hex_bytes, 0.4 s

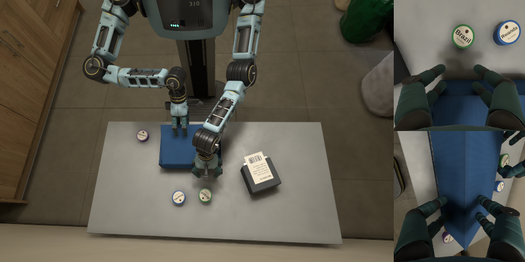R -124 846 355, -1 89 -45, -3 -45 -89, 50, tips 19 -28 130, 19 38 131, -19 39 131, -19 -27 130. L -24 892 178, -1 97 -26, -100 0 3, 49, tips 19 33 131, 19 -32 131, -19 -33 131, -19 33 131. Base. Camera 966, -7 93 37, 100 7 0

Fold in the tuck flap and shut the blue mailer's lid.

8008227E4800800800B2A8008008008008008008008008008008008008008008008008008008ED800800800800800800800800800800800800800800800
